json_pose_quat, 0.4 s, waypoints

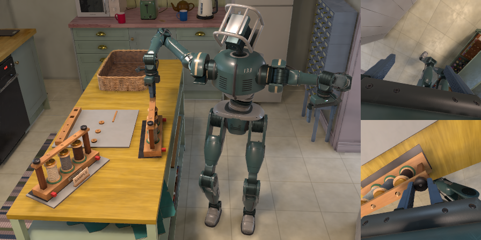R 208 -446 196, 0 1 -100, -100 -3 0, 29. L 288 441 219, 0 1 -100, 48 -87 -1, 110. Base. Camera 1982 285 1179, -81 -26 -52, -29 96 -3
{"right": {"position": [0.208, -0.446, 0.196], "rotation": [0.004, -0.718, 0.697, 0.002], "gripper": 0.029}, "left": {"position": [0.288, 0.441, 0.219], "rotation": [0.005, -0.968, -0.250, -0.003], "gripper": 0.110}, "base": [0.000, 0.000, 0.000]}

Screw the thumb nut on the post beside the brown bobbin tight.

{"right": {"position": [0.209, -0.446, 0.196], "rotation": [0.004, -0.383, 0.924, 0.001], "gripper": 0.044}, "left": {"position": [0.289, 0.441, 0.219]}}
